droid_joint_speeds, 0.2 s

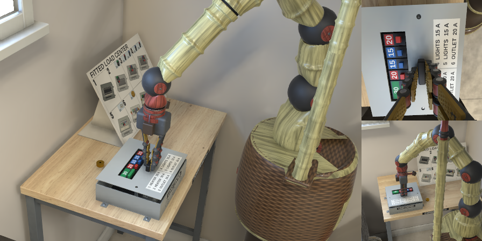R joints -44 7 35 98 0 40 -53, 401 352 111, 0 0 -100, -99 -11 0, 13. Torso joints 266. Camera -97 1357 975, 32 -78 -53, -90 -43 10

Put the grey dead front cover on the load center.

[0.00, 0.03, 0.03, -0.01, 0.00, -0.05, 0.00, 1.00, 0.000]
